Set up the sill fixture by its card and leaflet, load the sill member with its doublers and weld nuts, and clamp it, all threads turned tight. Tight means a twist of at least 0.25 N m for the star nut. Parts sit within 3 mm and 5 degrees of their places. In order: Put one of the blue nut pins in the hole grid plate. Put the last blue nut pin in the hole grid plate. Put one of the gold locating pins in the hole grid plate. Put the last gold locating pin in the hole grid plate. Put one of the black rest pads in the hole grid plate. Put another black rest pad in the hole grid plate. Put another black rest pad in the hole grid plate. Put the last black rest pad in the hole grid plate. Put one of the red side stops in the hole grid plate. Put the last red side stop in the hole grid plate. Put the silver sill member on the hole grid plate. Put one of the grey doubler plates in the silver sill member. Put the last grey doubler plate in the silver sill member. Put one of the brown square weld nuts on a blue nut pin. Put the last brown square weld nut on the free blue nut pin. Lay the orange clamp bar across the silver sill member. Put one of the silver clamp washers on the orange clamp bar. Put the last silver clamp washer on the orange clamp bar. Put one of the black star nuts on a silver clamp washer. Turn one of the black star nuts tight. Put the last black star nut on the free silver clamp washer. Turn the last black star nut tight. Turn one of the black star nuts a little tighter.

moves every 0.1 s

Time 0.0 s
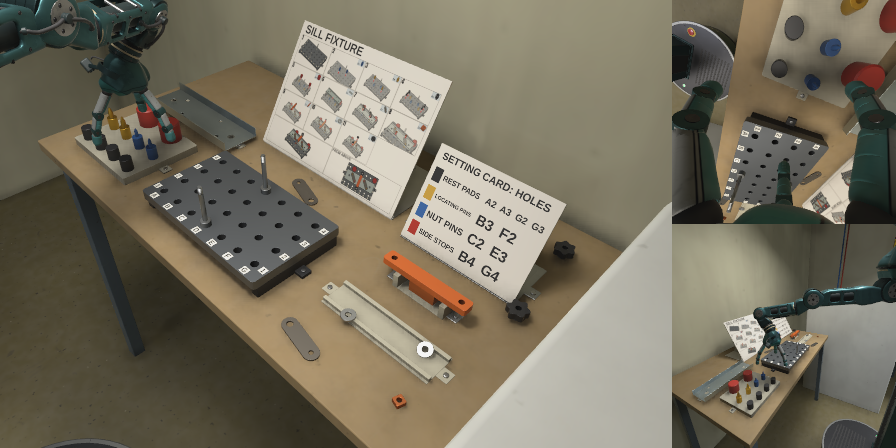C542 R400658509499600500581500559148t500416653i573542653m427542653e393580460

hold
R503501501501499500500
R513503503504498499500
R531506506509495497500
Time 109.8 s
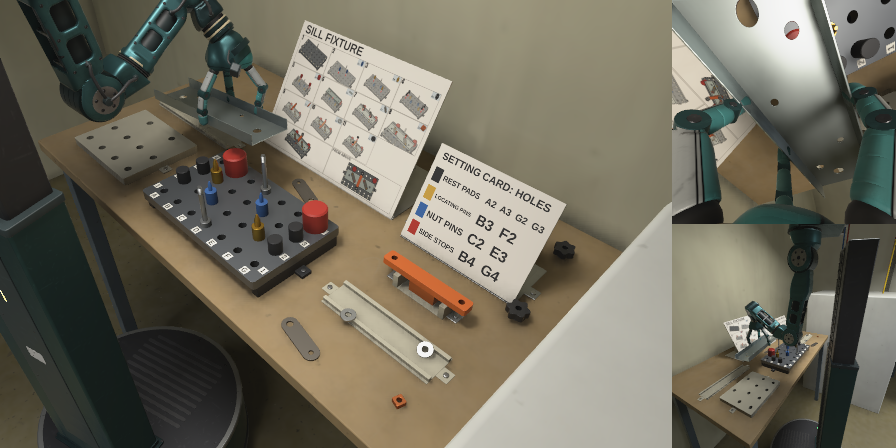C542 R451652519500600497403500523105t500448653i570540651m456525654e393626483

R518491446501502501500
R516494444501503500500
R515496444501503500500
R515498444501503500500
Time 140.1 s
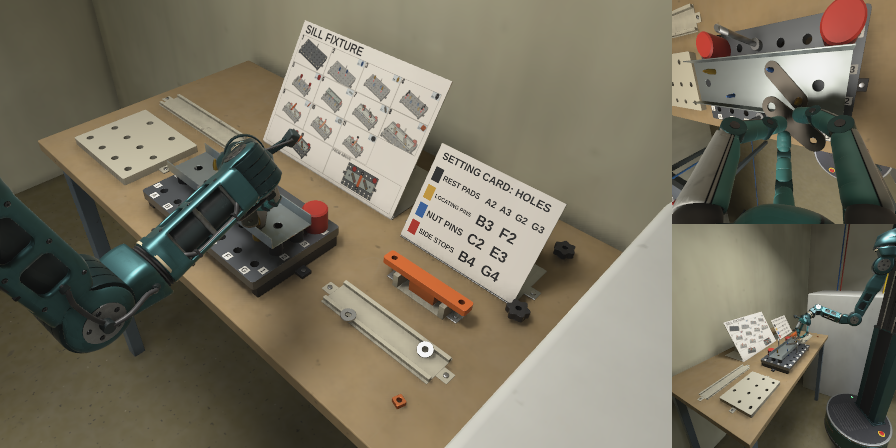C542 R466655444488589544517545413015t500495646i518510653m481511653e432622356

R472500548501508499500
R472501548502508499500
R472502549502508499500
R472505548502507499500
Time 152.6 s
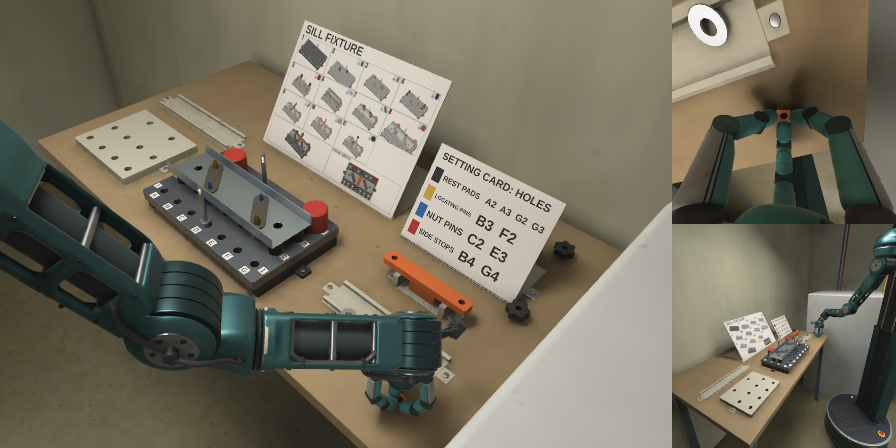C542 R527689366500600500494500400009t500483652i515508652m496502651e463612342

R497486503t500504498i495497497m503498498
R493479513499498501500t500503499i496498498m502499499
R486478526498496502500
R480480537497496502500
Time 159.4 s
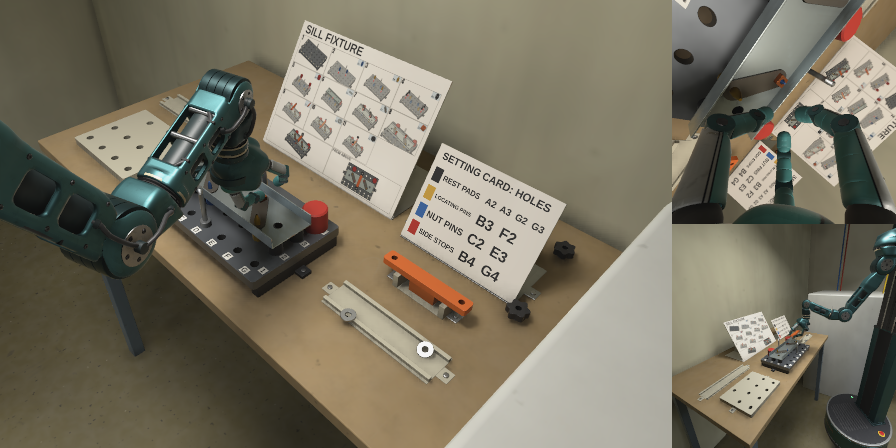C542 R472654455524576560536435568030t500477653i520512652m480511653e436615375

R504493494496466489500
R503493495495467489500
R503492495495467488500
R503492495495466489500
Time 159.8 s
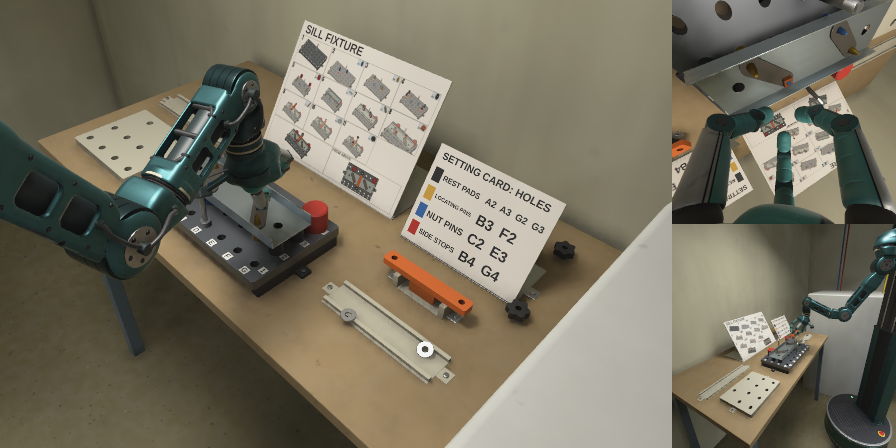C542 R473651452507578563489438578030t500477653i520512652m480511653e437614375

R503491494494466489500
R503491494494466488500
R502491494494467488500
R502491494493467489500
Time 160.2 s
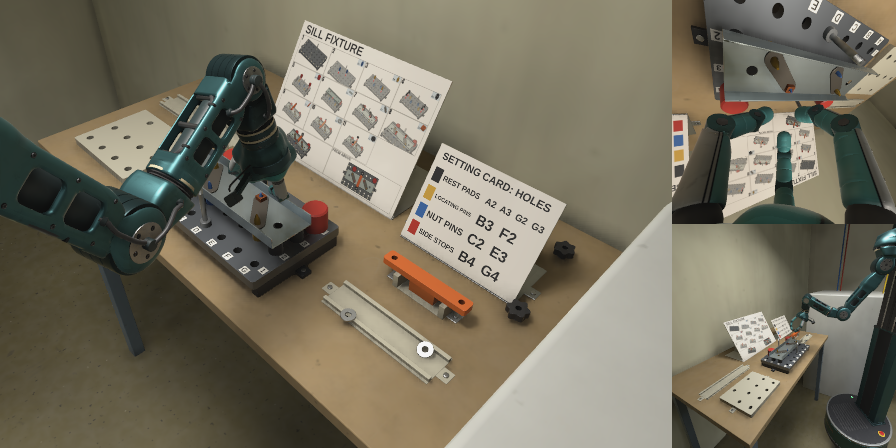C542 R474647450491583555443450566030t500477653i520512652m480511653e438613376

R502490495493467488500
R502490495492467488500
R501490495492467488500
R500489495492467488500
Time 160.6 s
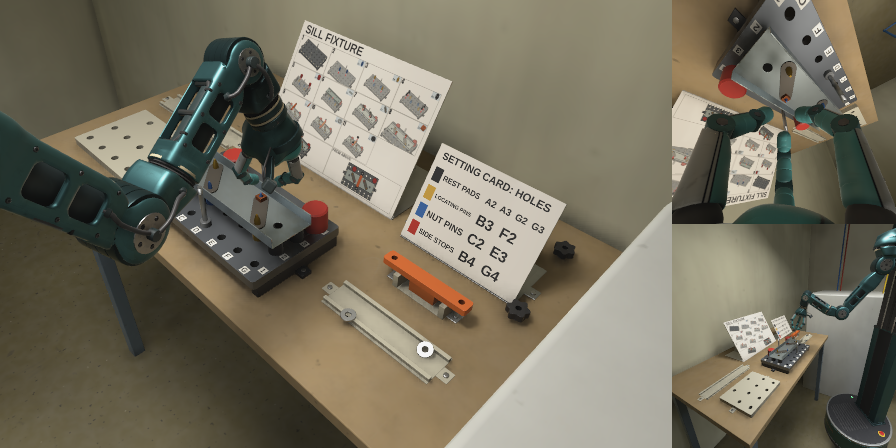C542 R475643447483591538411469535030t500477653i520512652m480511653e439612378

R500489494492467488500
R500489494492467487500
R501490494491468487500
R500490494491468487500
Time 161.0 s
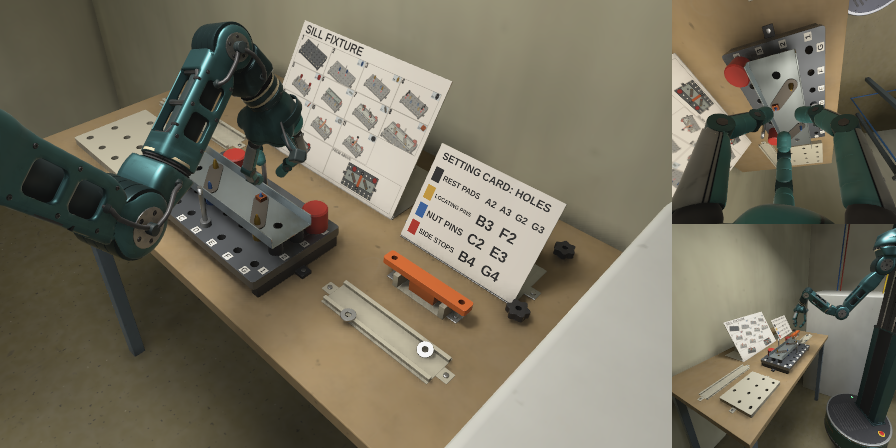C542 R475639444486597522401486498030t500477653i520512652m480511653e439611380

R500490495491469488500
R500492496493474490500
R500494497495480492500
R500497498497489495500
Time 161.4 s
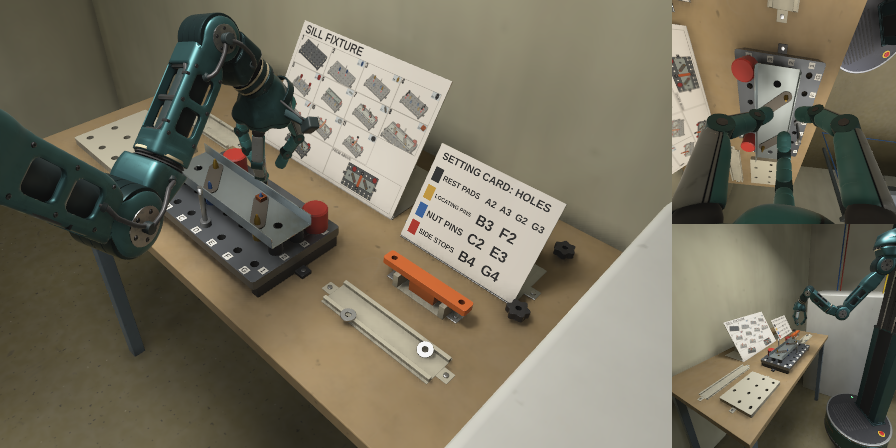C542 R475635442496600507409499459030t500477653i520512652m480511653e437611380

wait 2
R500501500500500500500
hold
B505500496
B513500488
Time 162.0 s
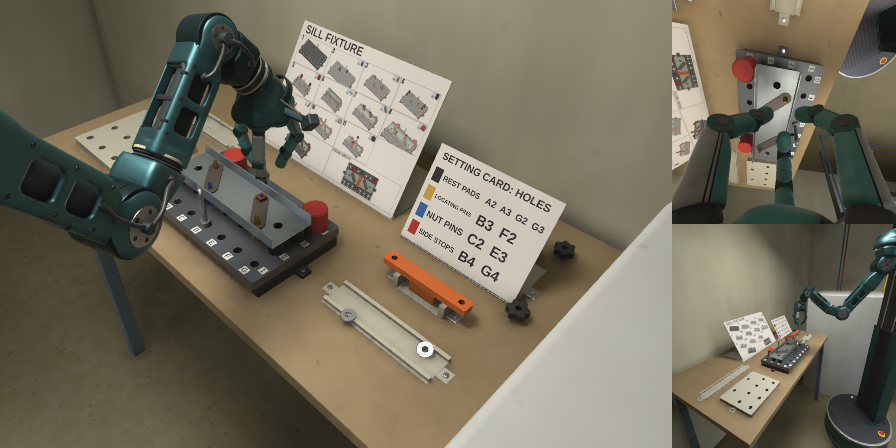C542 R476635442497600506409500458030t500477653i520512652m480511653e437612381

B523500478
R502502503 B533499469
B542498460
B549498453
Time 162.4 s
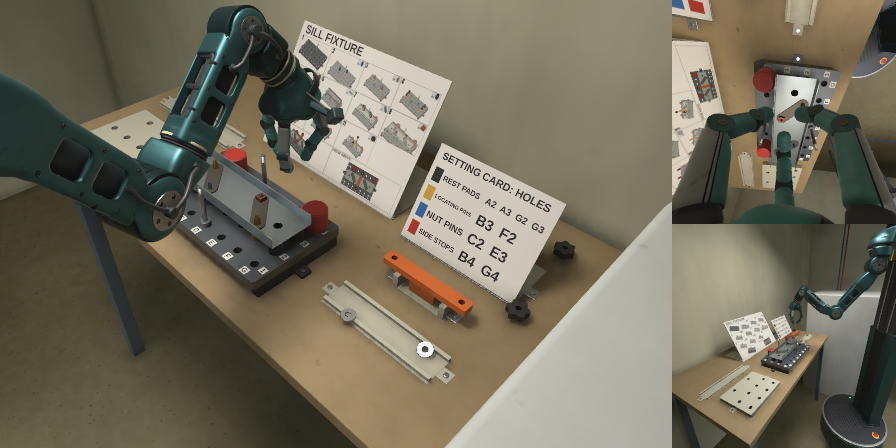C542 R488634449498600507406500466030t500477653i520512652m480511653e445612391

B556497448
R501501500 B562497442
B567496438
B570496436
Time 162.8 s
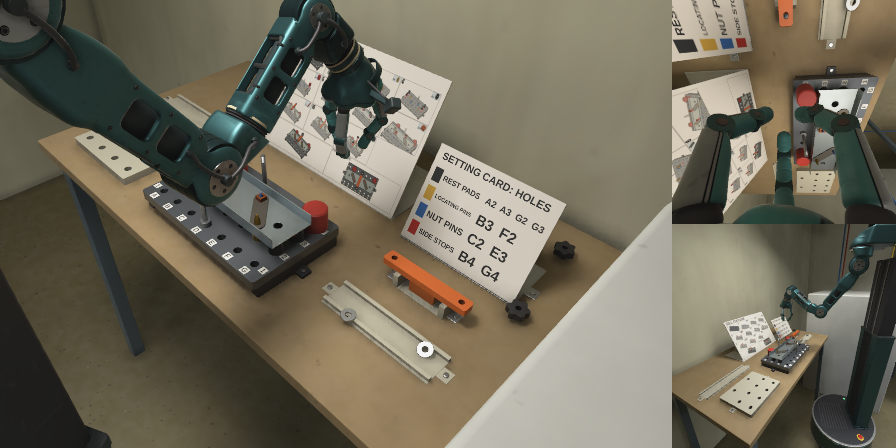C542 R514635459499600507402500482030t500477653i520512652m480511653e461612409

B572496433
B572495434
B571495434
B568496437
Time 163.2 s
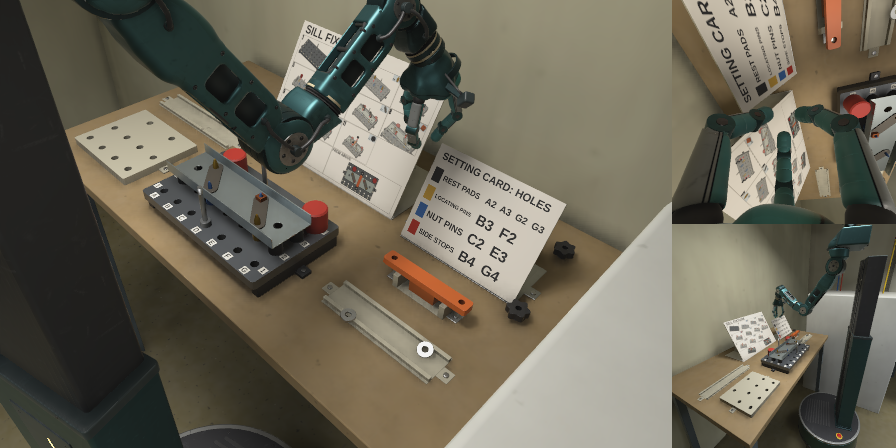C542 R547635467500600507400500502030t500477653i520512652m480511653e485612428

B565496441
B560496444
B554497450
B547498459
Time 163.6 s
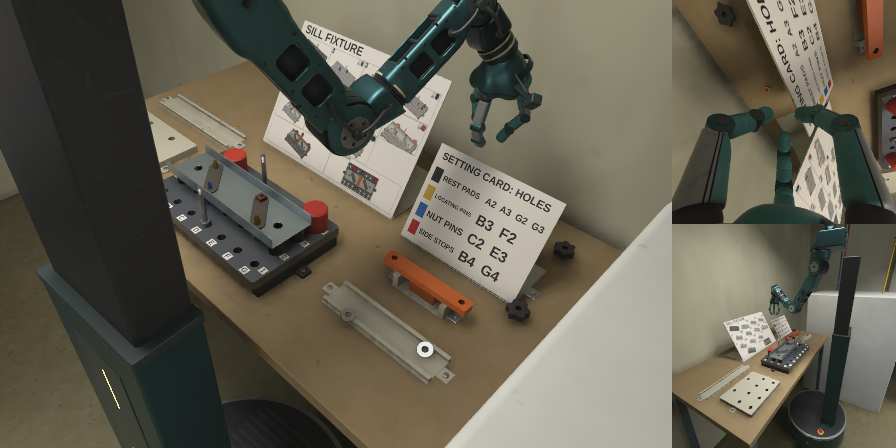C542 R576635467501600507402500518030t500477653i520512652m480511653e508612439

B539498466
B530499472
B520499482
R497499499 B511499491
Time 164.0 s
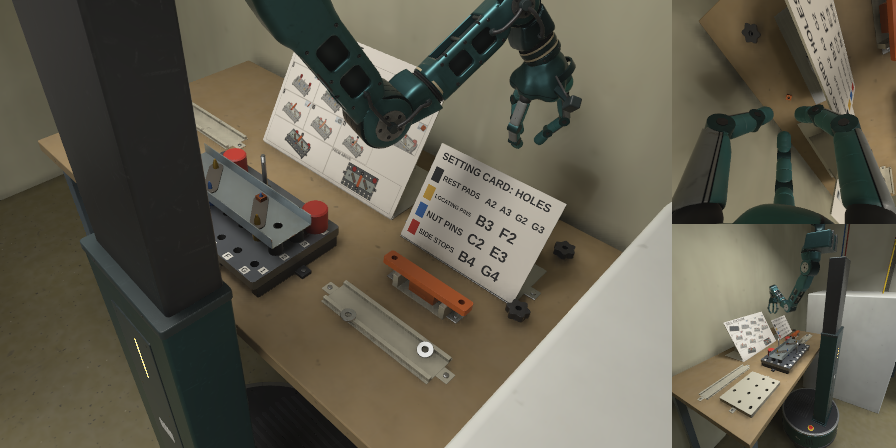C542 R591635466501600507404500526030t500477653i520512652m480511653e520612444

hold
R497499500
hold
hold
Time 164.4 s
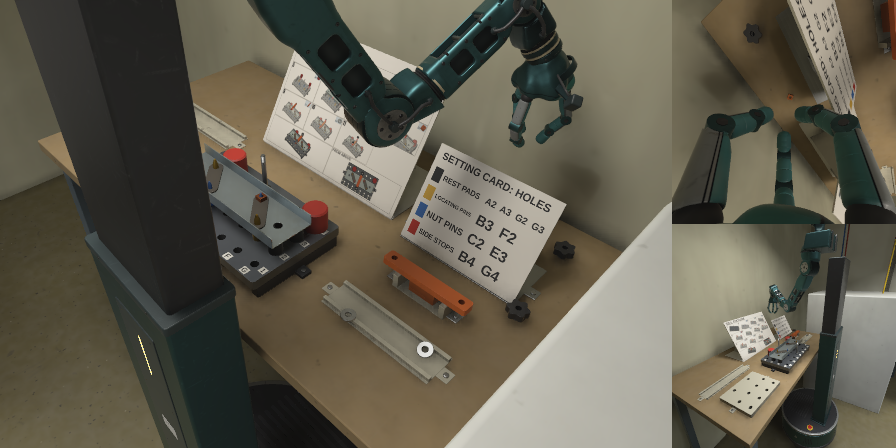C542 R590635467502600507404500527030t500477653i520512652m480511653e521612444

hold
hold
hold
hold
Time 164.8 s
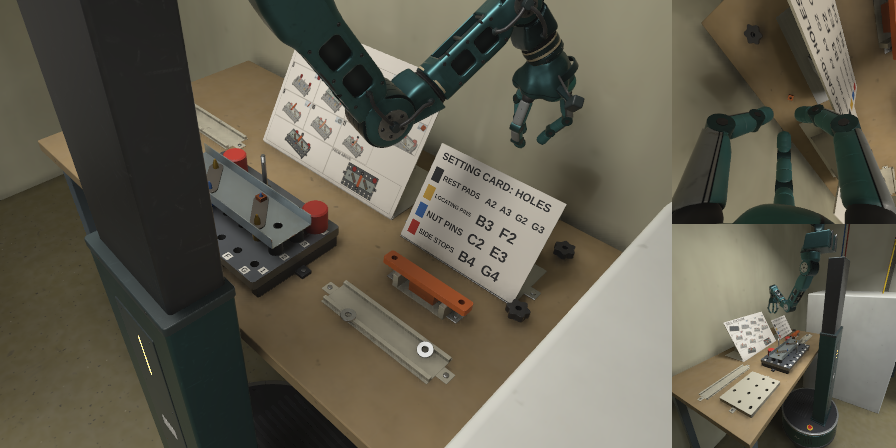C542 R591635466502600507404500527030t500477653i520512652m480511653e521612444

R499502501 B500500500
R500514506499498500500
R500528513498495501500
R499542519497493502500
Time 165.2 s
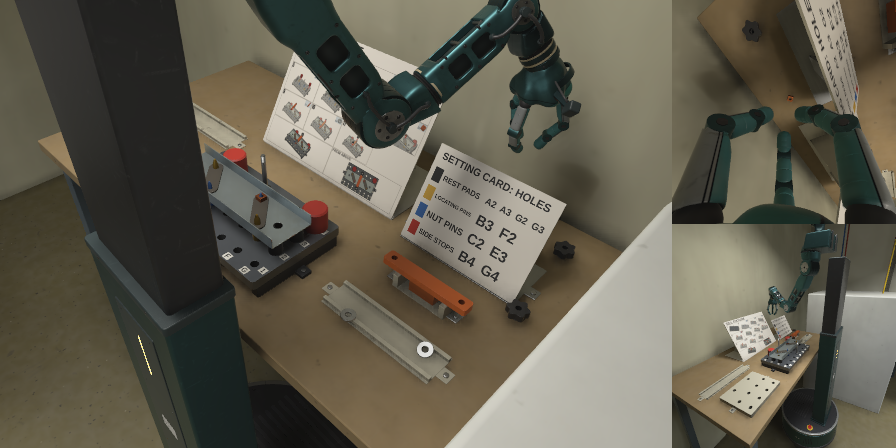C542 R591640469501600506403500524030t500477653i520512652m480511653e520612445

R499549522497492501500
R497553521498492500500
R494554518498492500500
R492554515499492500500
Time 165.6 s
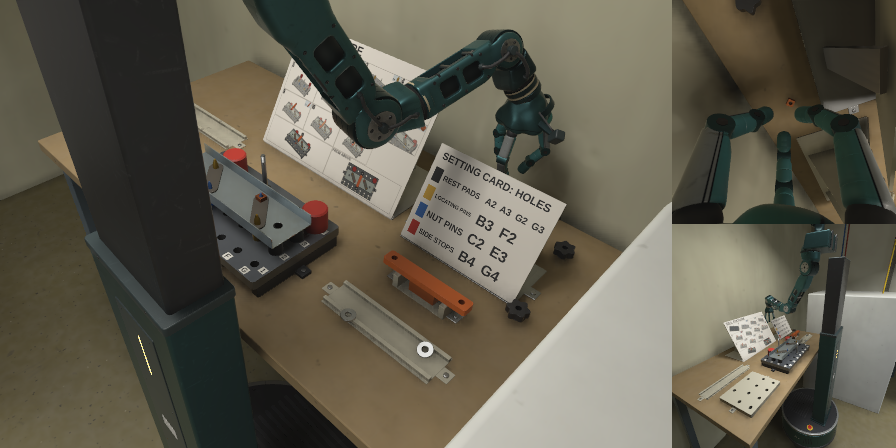C542 R590659476499600502401499514030t500477653i520512652m480511653e516614446

R491553514499492499500
R492546511499493498500
R494535508500495498500
R497520504
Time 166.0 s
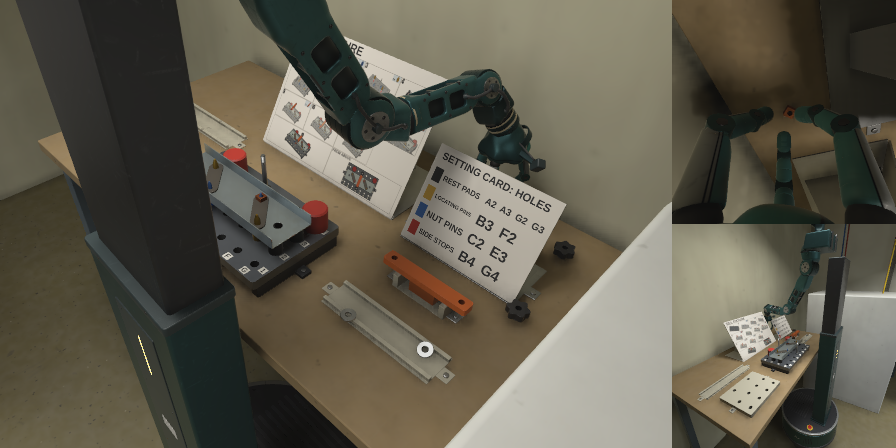C542 R586680482500600500400500503030t500477653i520512652m480511653e514615448

hold
R500501500500500500500
hold
hold
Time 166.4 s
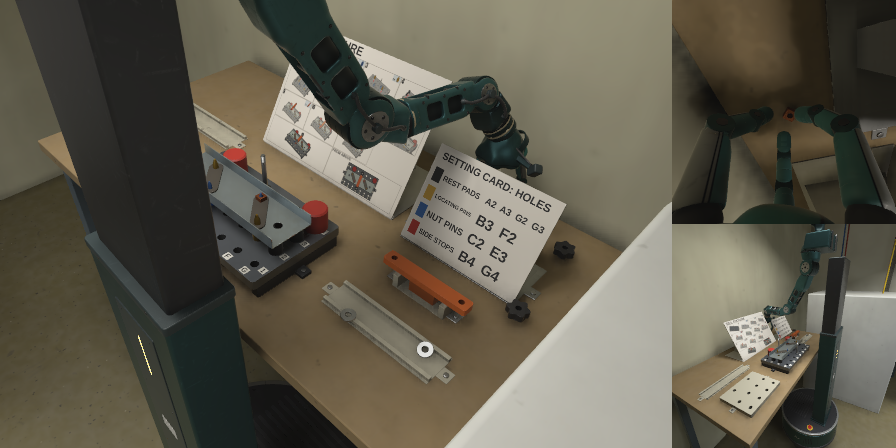C542 R586682482500600500400500503030t500477653i520512652m480511653e514615448

R500505500500499500500
R499510500
R499513500500499500500
R500514500
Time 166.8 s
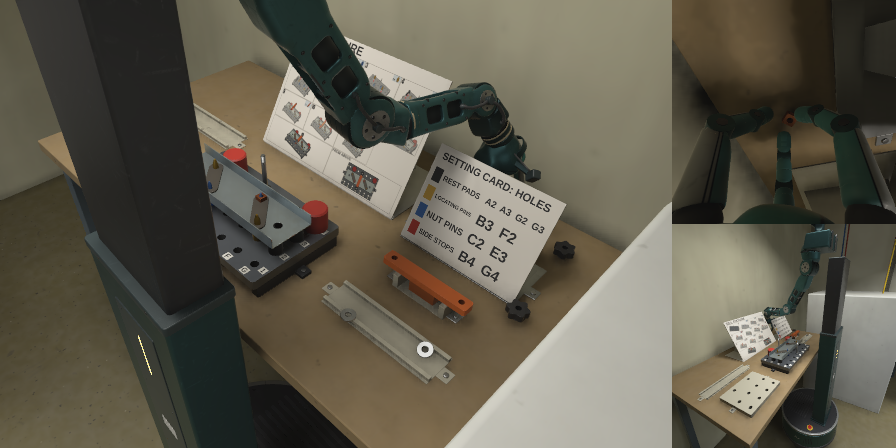C542 R586686482500600500400500501030t500477653i520512652m480511653e514615448

R501511500
R501508500
R500504500
R499503500
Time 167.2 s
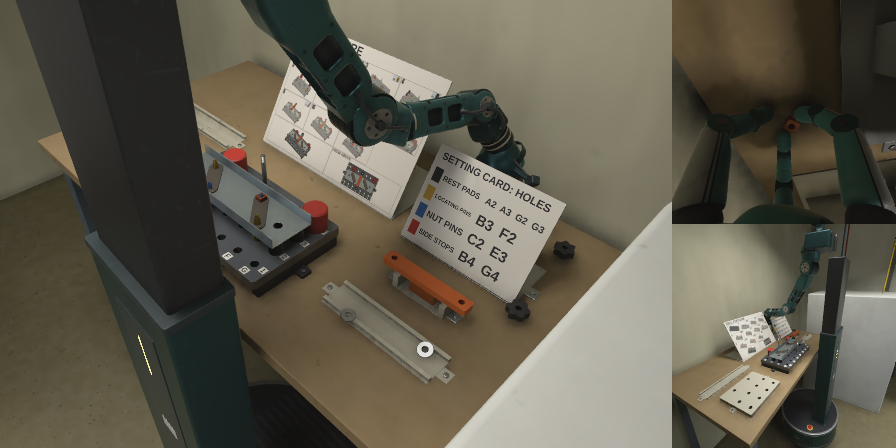C542 R586689482500600500400500502030t500477653i520512652m480511652e515614448

Rt500503500i498499500m503499500
Rt500505500i496498500m504498500
R500502499t500505500
R500502499t500505500i496497500m504498500
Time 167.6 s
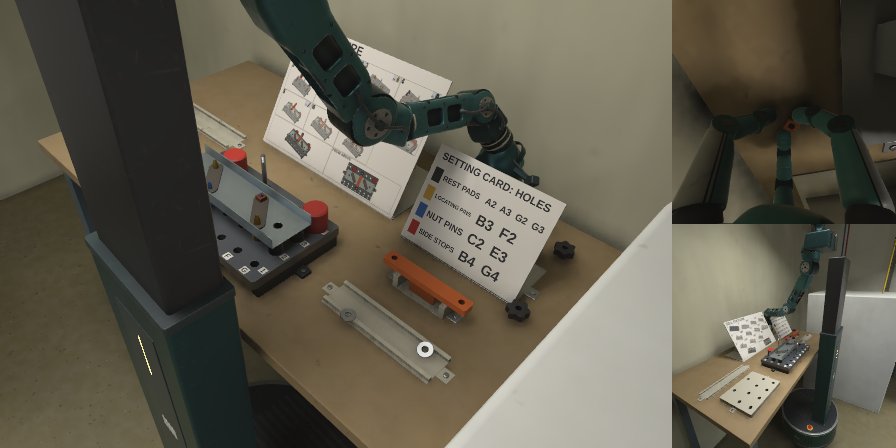C542 R586689482500600500400500502022t500481653i517510652m484509652e515614448

Rt500505500i496497500m504498500
Rt500505500i496497500m504498500
Rt500505500i500500499m500500499
Rt500505500m499500500
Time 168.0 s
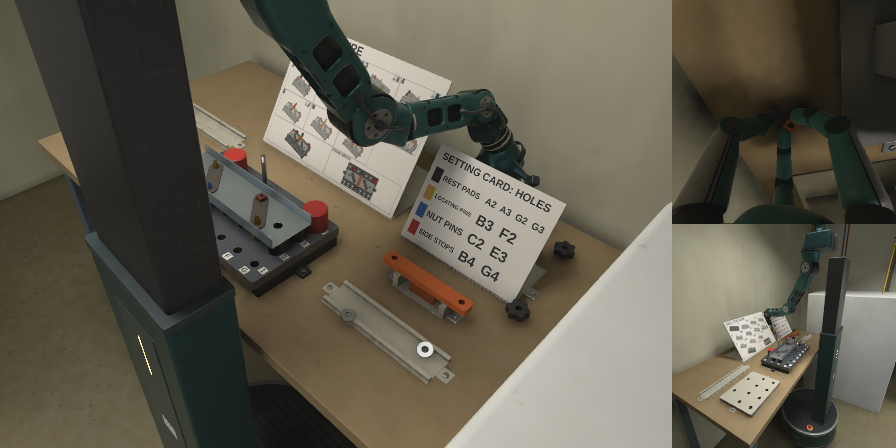C542 R586689482500600500400500502016t500487653i516509653m485509652e515614448

Rt500505500i501500500
Rt500505500
Rt500505500
Rt500501499i498499499m502499499
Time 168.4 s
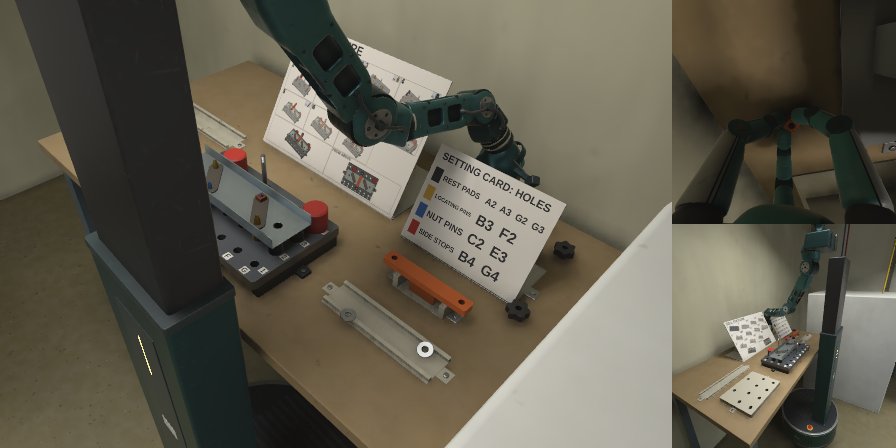C542 R586689482500600500400500502013t500493653i516509653m484509653e515614448

Rt500503498i494496497m506496497
Rt500504497i491495496m509495496
Ri492495496
hold
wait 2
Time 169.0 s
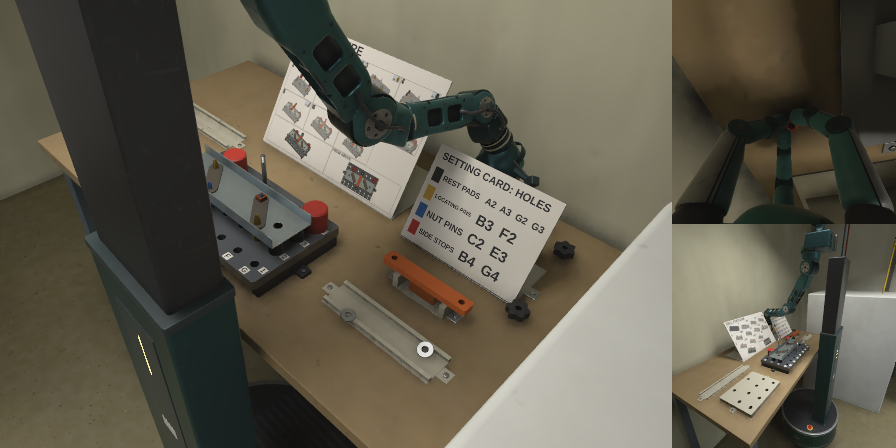C542 R586689482500600500400500502009t500495651i515509652m486508652e515614448

R500493500
R499483500
R497470502500498500500
R494461503499497500500
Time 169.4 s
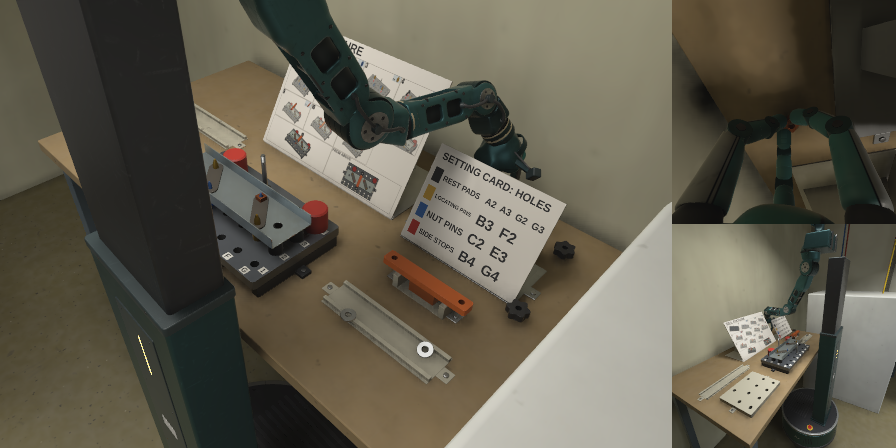C542 R586682482500600500400500501009t500495651i515509652m486508652e513615447

R491453504499496501500
R488449504499495501500m508496496
R485448502499494502500
R482449498499493502500
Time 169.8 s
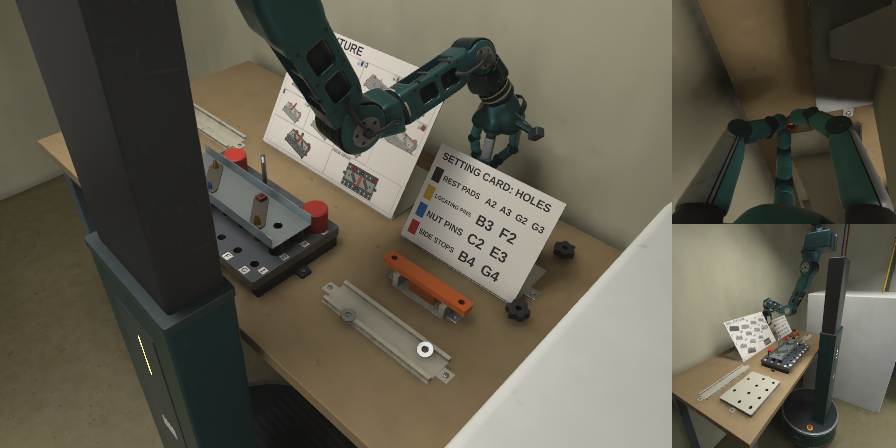C542 R581662484500600499400499493009t500495651i515509652m486508652e510617447

R476452493500492502500
R469457489501491502500
R462466492501491502500
R455475499501490502500
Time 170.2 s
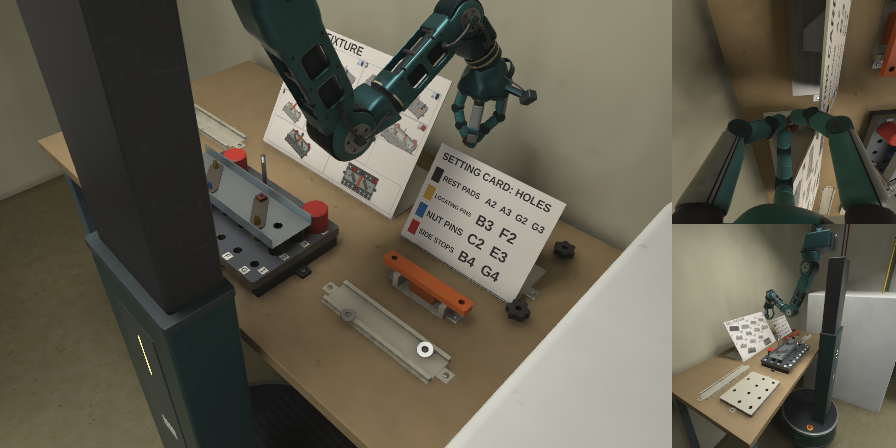C542 R568643480499600500402499481009t500495651i515509652m486508652e505619444

R450488506500490501500
R447499510499491500500t500502499
R446506513499491500500i492496496m508496496
R447510514500490500500m508496496
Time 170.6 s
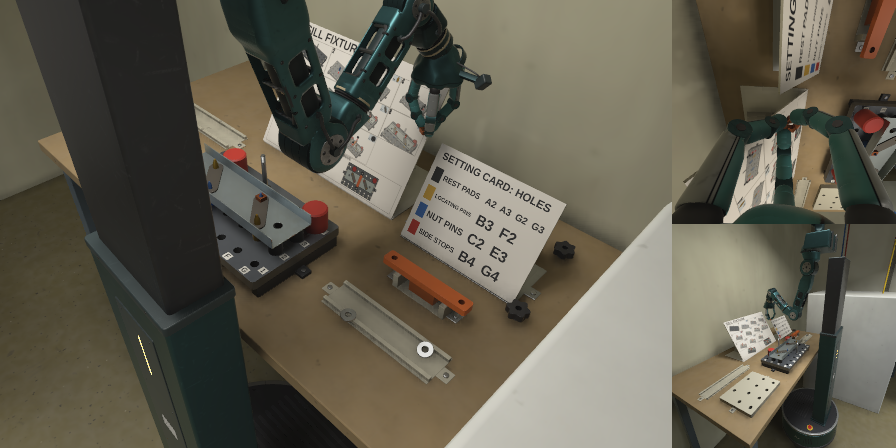C542 R547641484499600499405499468009t500495651i515509652m486508652e494623441

R449514517500489501500m508496496
R452517521500488501500m508496496
R454520523500488500500m508496496
R455522524500488500500m508496496
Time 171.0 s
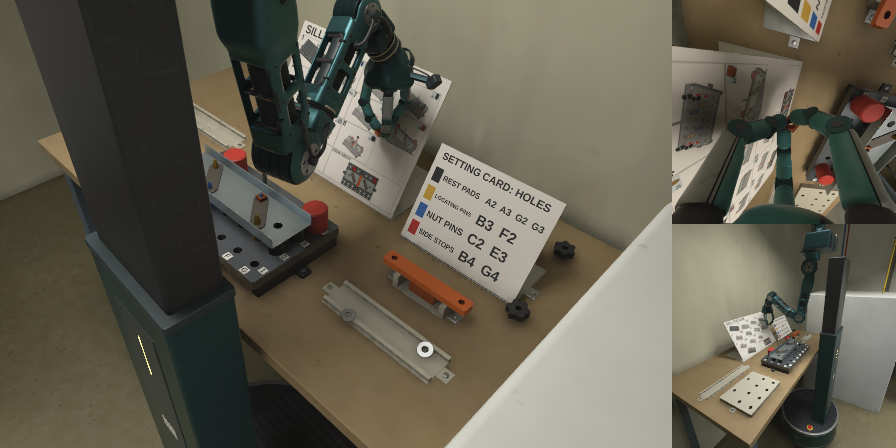C542 R526647492500600499412499452009t500495651i515509652m486508652e484625436

R455523524500488500500m508496496
R457522523501488500500m508496496
R463519519501490500500m508496496
R473515514501492500500m508496496
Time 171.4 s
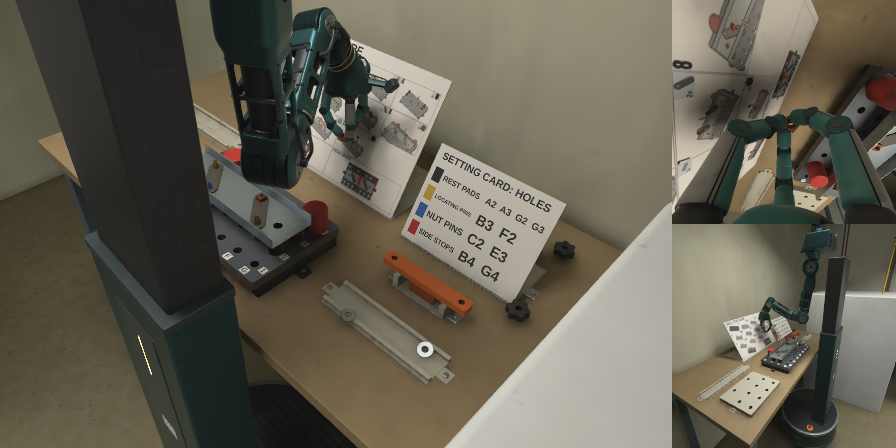C542 R509656501501600499421500439009t500495651i515509652m486508652e480626433

R485508508m508496496
R495503503m508496496
R500501500501500500500m508496496
Ri492496496m508496496
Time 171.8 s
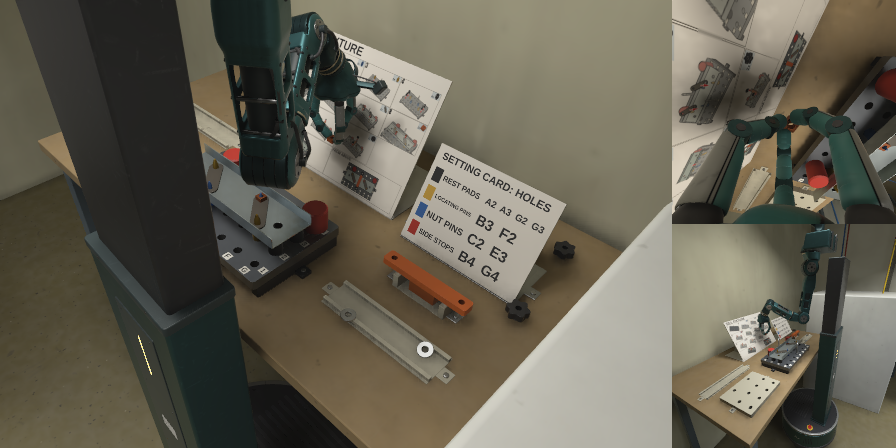C542 R505658503501600499423501436009t500495651i515509652m486508652e479626432

R500500500i492496496m508496496
Ri492496496m508496496 B499500500
Ri492496496m508496496 B493500497
Ri492496496m508496496 B480500492
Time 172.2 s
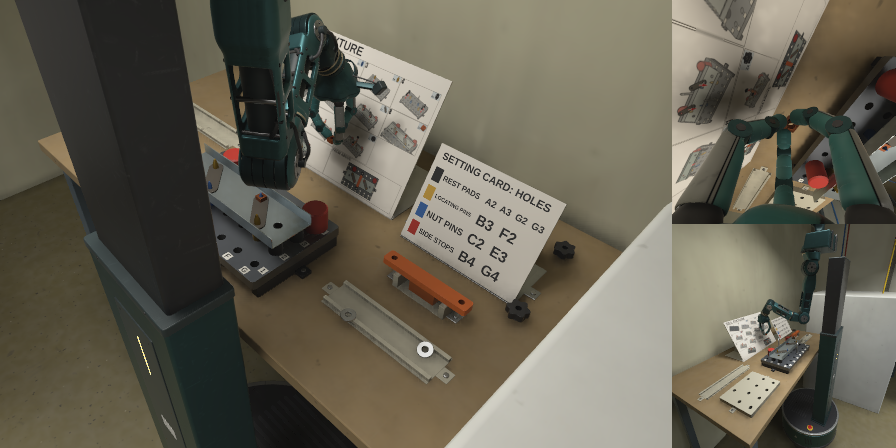C542 R504658503501600500423501436009t500495651i515509652m486508652e478626431

Ri492496496m508496496 B465500485
Ri492496496m508496496 B453501480
Ri492496496m508496496 B444501476
Ri492496496m508496496 B438502475
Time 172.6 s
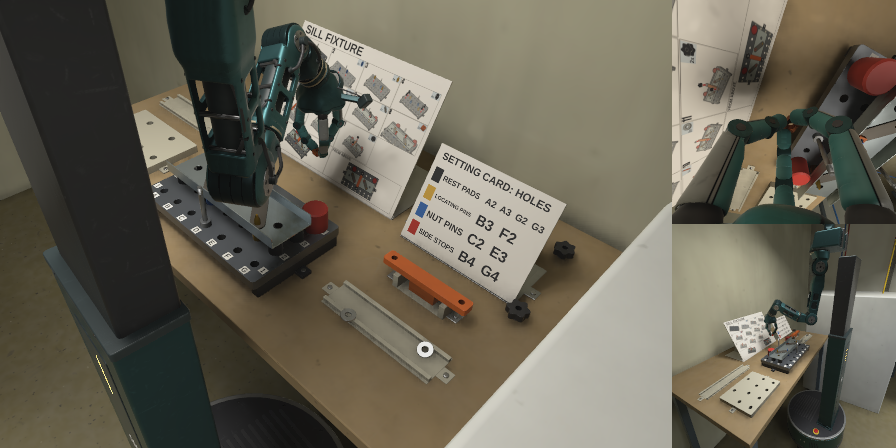C542 R495658489501600500420501440009t500495651i515509652m486508652e466626419

Ri492496496m508496496 B437502475
R501501501i492496496m509496496 B440502476
Ri492496496m509496496 B448501480
Ri492496496m509496496 B458501484
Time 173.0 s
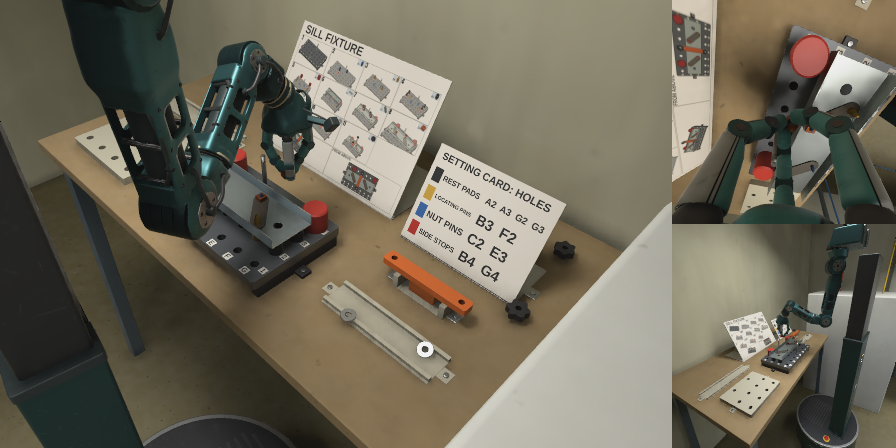C542 R481658470502600500416501445009t500495651i515509652m486508652e447626402

Ri492496496m509496496 B470501489
Ri492496496m509496496 B485500495
Ri492496496m509496496
Ri492496496m509496496
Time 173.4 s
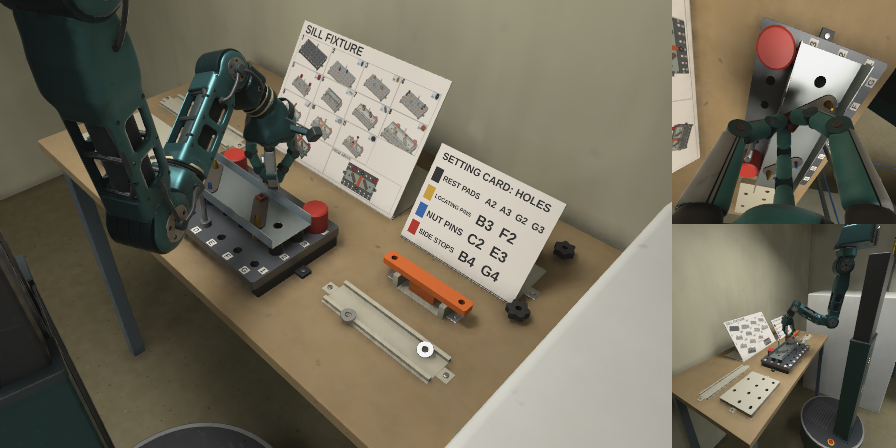C542 R476658464502600500415502447009t500495651i515509652m486508652e441626397

Rt500501499i492496496m509496496
Ri492496496m509496496
Ri492496497m509496496
Ri492496496m509496496
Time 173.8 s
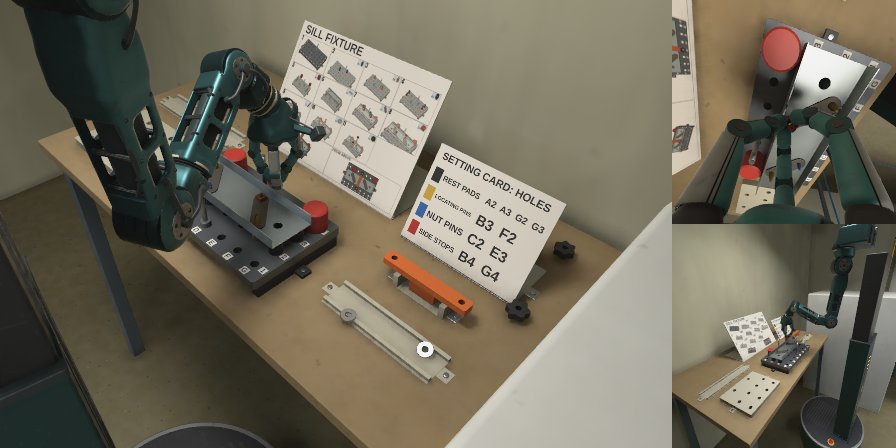C542 R477658465501600500415501447009t500495651i515509652m486508652e441626398

Ri492496496m509496495
Ri492496496m508496496
Ri492496496m508496496
Ri492496496m508497496
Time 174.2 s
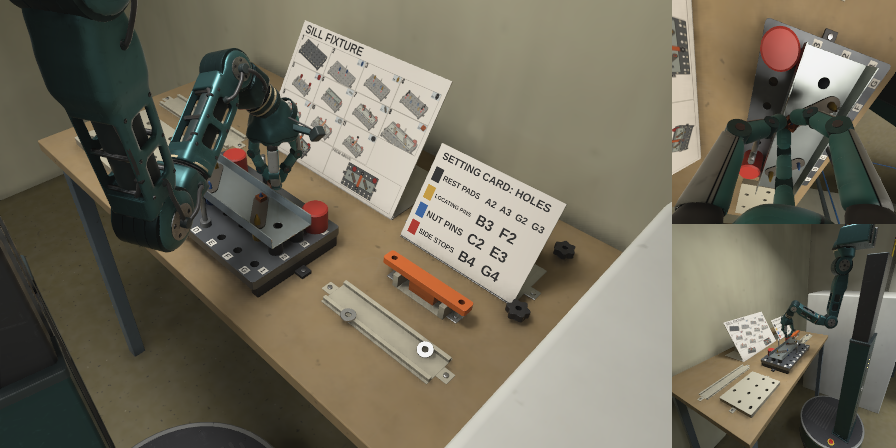C542 R477658465501600500415501447009t500495651i515509652m486508652e441626398

R495500501500499500500i492496496m508497496
R484501505500497500500i492496496m508497496
R471503510500495500500i492496496m509496496
R459504515500493501500i492496496m509496496
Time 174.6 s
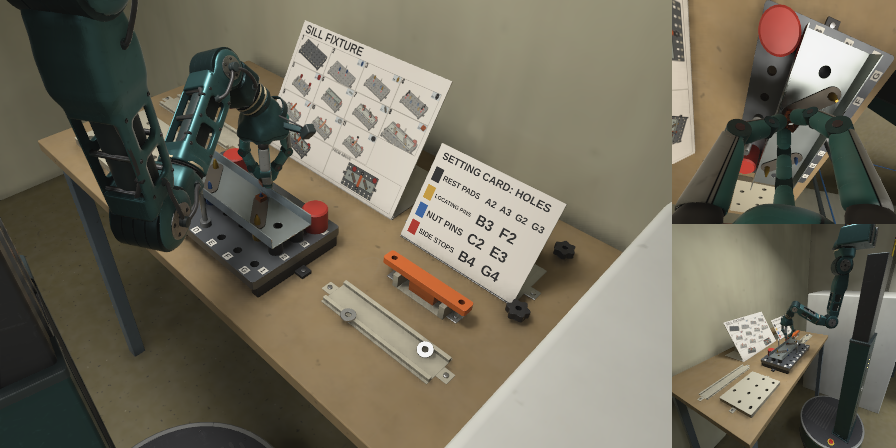C542 R473658466501600500417501445009t500495651i515509652m486508652e441626398

R452504517500491501500i492496496m509496496
R450505518500491501500i492496496m509496496
R453507517500491501500i492496496m509496496
R462510513500492501500i492496496m509496496
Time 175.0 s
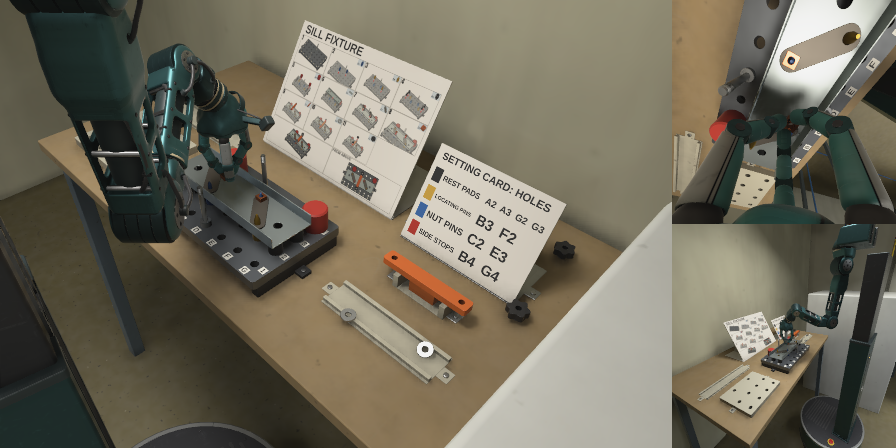C542 R451661474501600499425500434009t500495651i515509652m486508652e439625400

R474511508501494501500i492496496m509496496
R488508504i492496496m509496496
R497503501500499501500i492496496m509496496
Ri492496496m509496496
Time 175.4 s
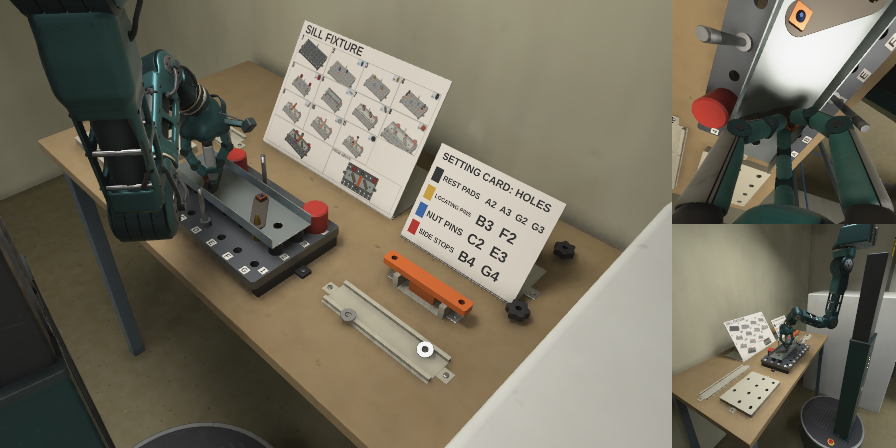C542 R444664476501600500429500430009t500495651i515509652m486508652e438625401

Rt500501500i492496496m509496496
Ri492496496m509496496
R499501500501498501500i492496496m509496496
R499503500501496501500i492496496m509496495
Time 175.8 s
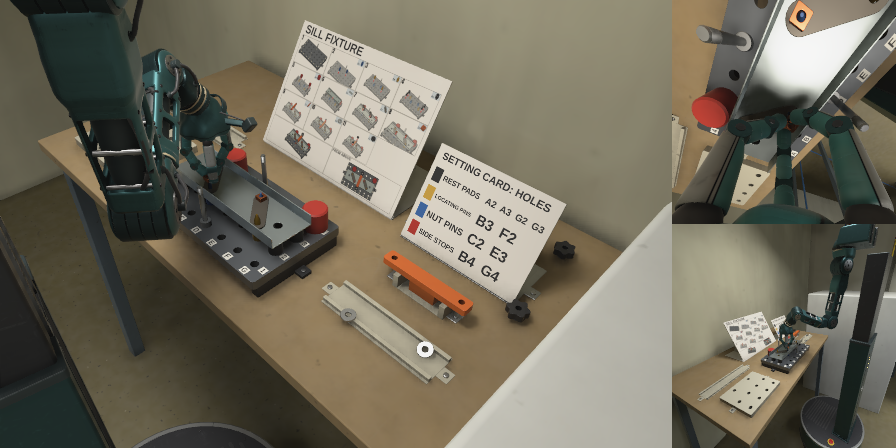C542 R444664476500600500430500429010t500495651i515509652m486508652e438625401

R499506500i492496496m509496495
R500508500i492496496m509496495
R500510500m508497496
R500509500m508497496
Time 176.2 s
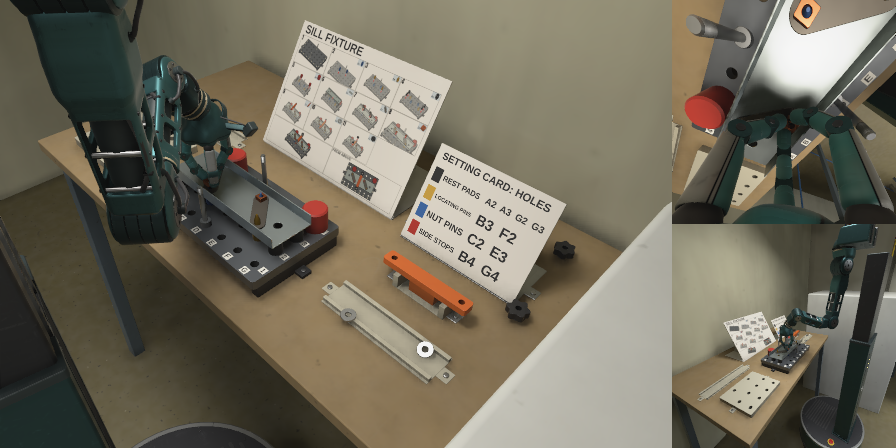C542 R443667476499600501431500427009t500495651i515509652m486508651e438626400

R500506500m509497496
R500503500i495497498m506498498
R500501500t500501500i499499500m501499500
R500499500t500499500i501500500m499500500
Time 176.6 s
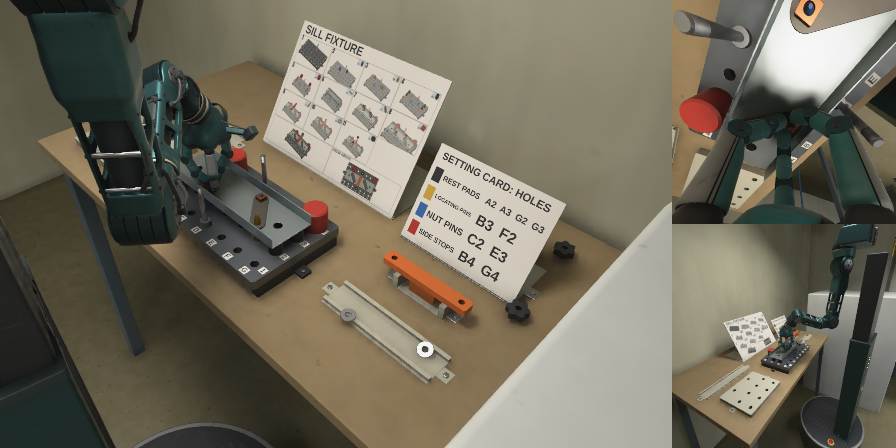C542 R443668476499600501431500427010t500495651i515509652m486508652e438626399

R500498500t500498500i501501500m499501500
R500496500t500497500i502501499m498501499
R500494500t500497500i502501499m498501499
R500494500t500489501i506503500m494504500
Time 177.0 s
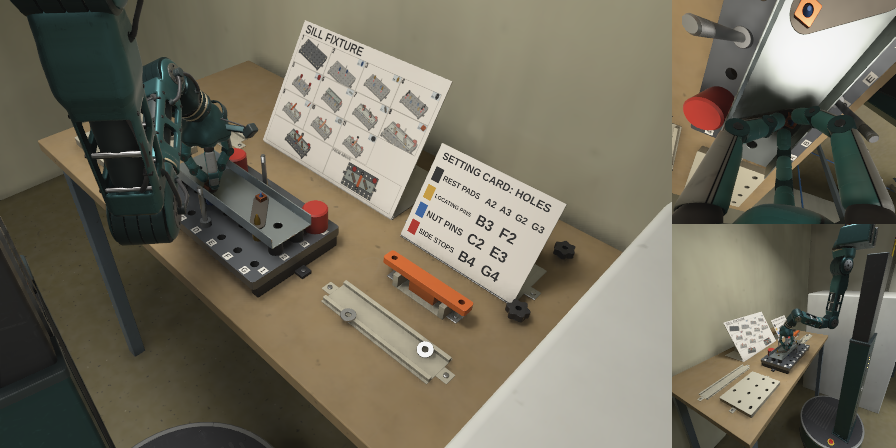C542 R443667476499600501431500427014t500492651i517510652m484509652e438626400

Rt500482501i511506501m489506501
R500499500t500483501
Rt500489500i505503500m494503500
Rt500495500i501500500m499500500
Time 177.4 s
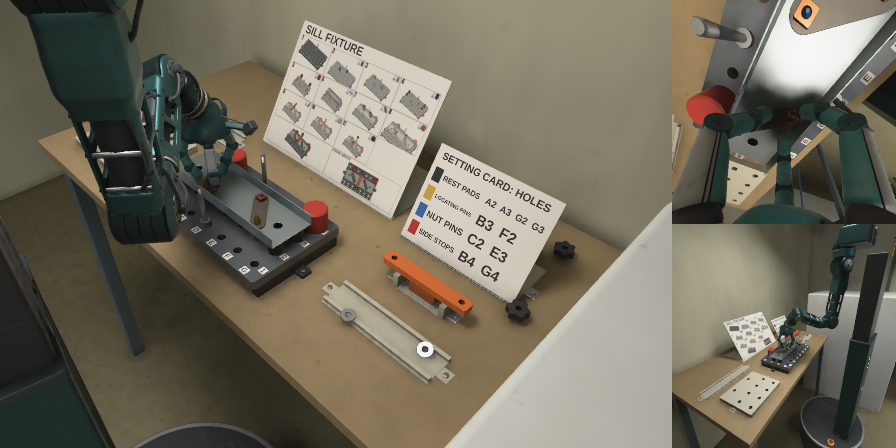C542 R443665476499600501431500427042t500474652i527515653m474515652e438626400

R501498500500501501500t500495500i501501500m499501500
R502491501502506503500t500492500i505503500m495503500
R505484503504513506500i504503500
R510481506507521510500t500495500
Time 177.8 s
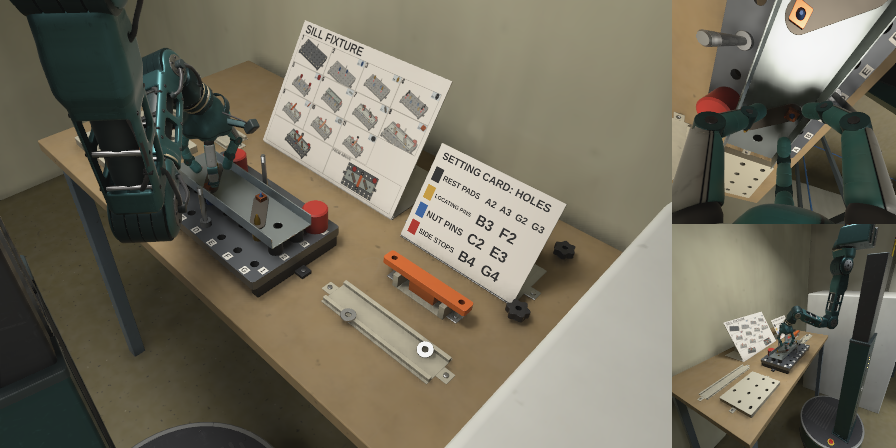C542 R444662477495600504425499434052t500466652i530517652m471517652e438625401

R515482509509527512500
R519484512510530513500
R521486513511530513500
R521487513511530513500
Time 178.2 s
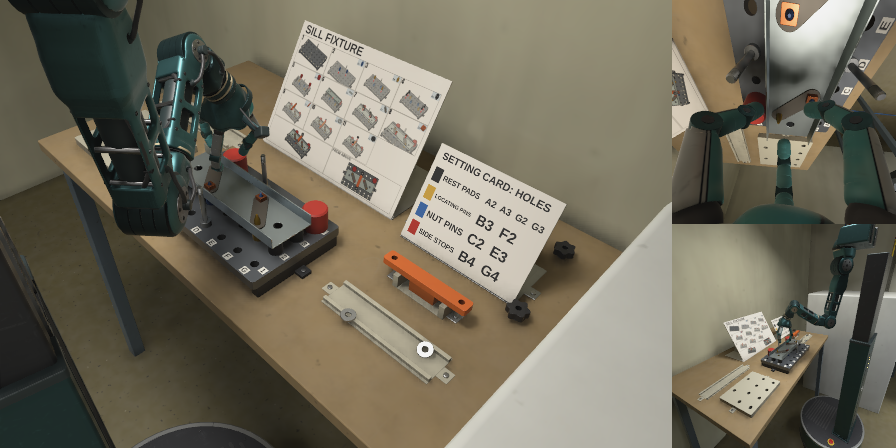C542 R451655482482596523406490468055t500464652i531518652m469518652e440625403

R522488513511530513500
R523489512511530513500
R524491511510530513500
R525492509510530513500
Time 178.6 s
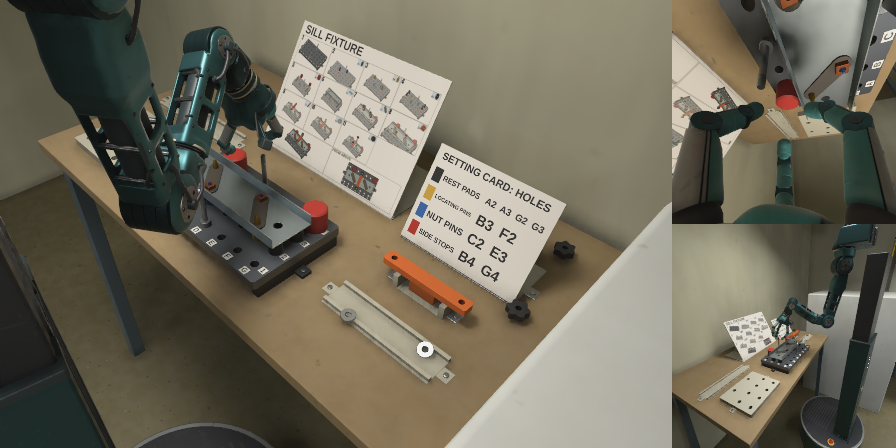C542 R461649488479586546404473508055t500464652i531518652m469518652e442625405

R526494507510531513500
R527497504510531512500
R528501501510531512500
R529504498509531512500
